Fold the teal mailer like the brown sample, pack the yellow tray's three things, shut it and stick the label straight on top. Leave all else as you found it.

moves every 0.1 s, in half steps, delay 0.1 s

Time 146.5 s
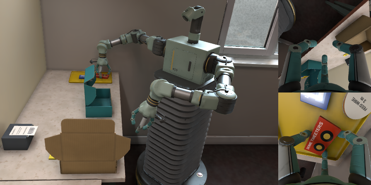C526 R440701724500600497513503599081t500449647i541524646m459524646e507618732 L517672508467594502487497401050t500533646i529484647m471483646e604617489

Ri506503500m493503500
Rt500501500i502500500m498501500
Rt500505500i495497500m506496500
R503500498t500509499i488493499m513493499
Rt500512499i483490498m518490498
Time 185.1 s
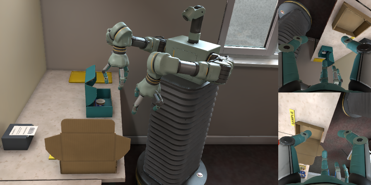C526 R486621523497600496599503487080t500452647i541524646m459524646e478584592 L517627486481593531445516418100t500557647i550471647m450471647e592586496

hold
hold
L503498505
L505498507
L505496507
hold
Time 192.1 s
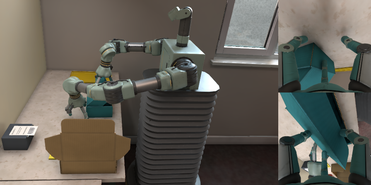C526 R456670599483599497563509423085t500452646i546527647m457523646e470623670 L430697570508593536404516478100t500557647i550471647m450471647e485629513

R511532502498500508500t500507500i490494499m509496500e504510509
R514532503e505514507
R517532503501500497500e503512505
R517528503502500492500t500503500i491495500m506499500e503512501
R517522503503500486500t500498500i497498499m500502500
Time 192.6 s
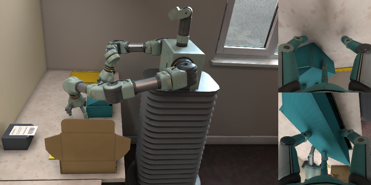C526 R459676600478597496562511422082t500453647i546526647m458521646e471625671 L430697570508593536404516478100t500557647i550471647m450471647e485628513

R517516503503500483500t500495500i499500499m497505500
R517512503503500483500t500494500i499500499m496506500
R515506504503500483500t500492500i500501500m494508501
R512504504504500485500m496508500
R510504500504500485500t500494500i504502500m495509500
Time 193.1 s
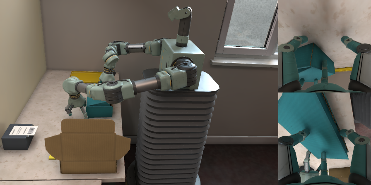C526 R462679601488599498563506422094t500444647i547527647m451525647e471626671 L430697570508593536404516478100t500557647i550471647m450471647e485628513

R510506500503498483500i504502500m496509500
R509510499504498481500t500497500i505502500m496508500
R508514502504500478500m497506500
R506520501504500478500i502501500
R503522501504500481500m500502500
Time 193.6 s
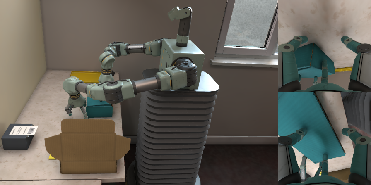C526 R464681601501600500563499423107t500440647i552529647m445534646e472628670 L430697570508593536404516478100t500557647i550471647m450471647e485628513

R503518501504500488500m501500500
Rm502499500
Rt500502500i499499500m501498501
Rt500507500i493496500m507494501
Rt500512501i487493500m513490502
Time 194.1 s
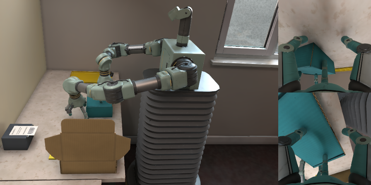C526 R464683601507600501563496423107t500439646i550529647m445534646e471629669 L430697570508593536404516478100t500557647i550471647m450471647e485628513

Rt500515500i485491499m517487501
Rt500510500i492496500m514489501
Rt500503500i501501500m509493500
R504508502t500496500i506504500m504497500
Rt500495500i508504500m500499500 L501498502
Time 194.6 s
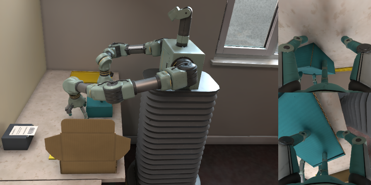C526 R464683600507600500563496423084t500450646i540523647m454527646e472629669 L430697570508593536404516478100t500557647i550471647m450471647e485628513

Rt500494500i507504500
Rm498501501
Rt500494500i504502500m498502501
Ri503502500m497502501
hold
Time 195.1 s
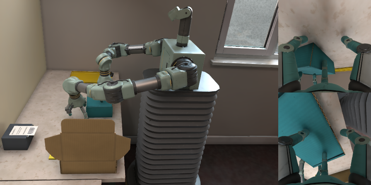C526 R464683600507600500563496423094t500445646i548528647m453527646e471629669 L430697570508593536404516478100t500557647i550471647m450471647e485628513

hold
R494484516498506497500t500516499i481489498m514492499 L486474487496506505500t500490500i493504500m507504500
R486466532491514494500t500530496i464479492m531482494 L471454472491512508500t500487500i490506500m511506500
R477462548483522493500t500541489i453473480m545474483 L464450455486522515500t500488500i490506500
R474476557478526493500t500495501i507504501m495502501 L472464446482528520500t500489500i490506500m511506500
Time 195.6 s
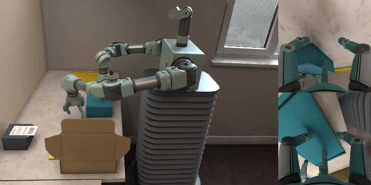C526 R462680604509599496559491420049t500466644i526515643m472516644e472629672 L426692567506594533402513482082t500548647i543475647m457475647e485626514

R473492563477530494500 L477474438480532524500t500489500i490506500m510506500
R476498556479526495500i528516510m474515508 L480480443480528521500t500488500i489506500m510506500
R485498535488516496500 L488486462t500488500i489506500m511506500
Lt500488500i489506500m511506500
Rm499501500 Lt500495500i490506500m510506500
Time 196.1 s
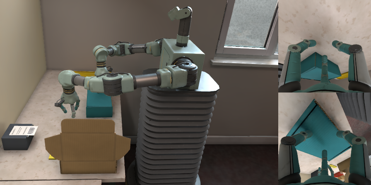C526 R458679615512597480543477413075t500454647i539523647m461523647e480633689 L421688556498598520400498500048t500530647i529483647m472484647e484618512

Lt500495500i495503500m505503500
Lt500498499i498501499
L504496499t500490497i490506496m509505496
R501498502498502501500 L502496496499502503500t500497499i496502498m504502498
R496498505497504499500 L499496488498506504500t500493497i489506495m511506495
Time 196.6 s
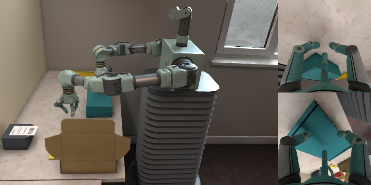C526 R457679615512597480543477413076t500454647i540523647m460523646e480633689 L421688555498598520400498501026t500520645i518490645m482490645e484618512

R487498524489514498500 L492492471492516510500t500504502i503498502m497498502
R478498542482522495500 L484484453485524517500
R473500560477528494500 L479480439480530521500
R471500564475530493500 L477478436477532523500
R472502565475530493500 L476480434478532525500
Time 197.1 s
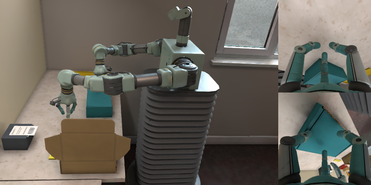C526 R453679622511594467530466411076t500454647i540523647m460523646e486635696 L417686547490599512402488517029t500523647i519489646m481489646e485616508

R472502561477530494500 L476480434480532524500
R481500543483520497500 L475480432480532524500
R492498520492510498500 L475480432480532524500
L476480431478534525500
L476480431478532525500
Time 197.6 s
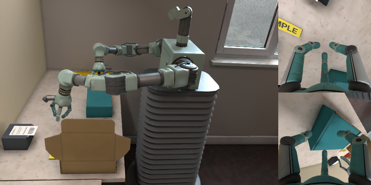C526 R448679632508588454514453413076t500454647i540523647m460523646e496639706 L409681530471596500415474546030t500523647i519489646m480489646e489611499

L476480431477532523500
L476480434479532522500
L476480434480534524500
L475480432480532524500
L475482432480532524500
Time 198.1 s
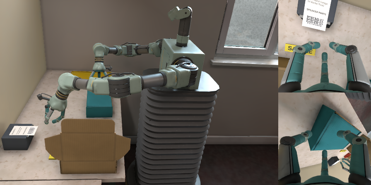C526 R448679632508588454514453413076t500454647i540523647m460523646e496639706 L403677516455589495433470568030t500523647i519489646m480489646e492610492

L477482436480532524500
L485486454485522517500
L494492477
hold
hold
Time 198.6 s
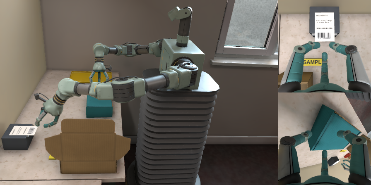C526 R448679632508588454514453413076t500454647i540523647m460523646e495639706 L398675506443582494450471582030t500523647i519489646m480489646e497611485

L503496501500500500500
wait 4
R502496499 L504498499
hold
hold
R503498498
hold
hold
L503496498
